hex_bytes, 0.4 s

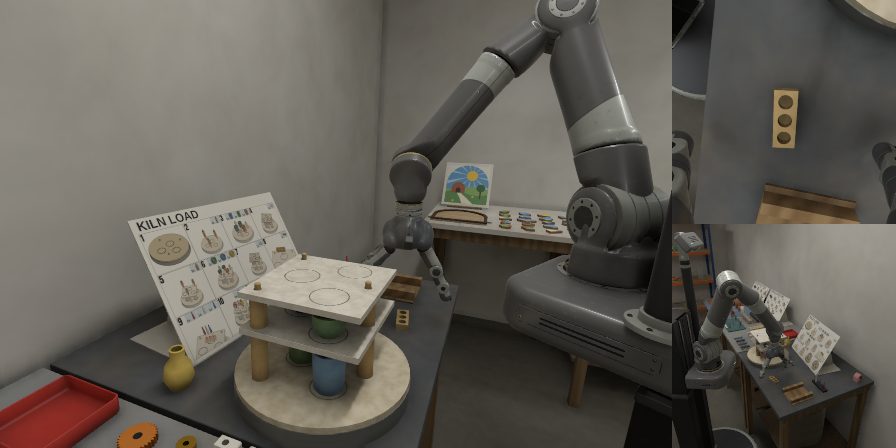R 166 356 811, 1 100 -1, -98 1 21, 152, tips 0 -92 176, 30 124 157, 0 90 178, -30 125 157. Base. Camera 441, 0 24 97, 100 -2 0

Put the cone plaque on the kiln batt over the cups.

81480787D7ED7FA8001CB8008A580180080080080075A7FB800800800800800800
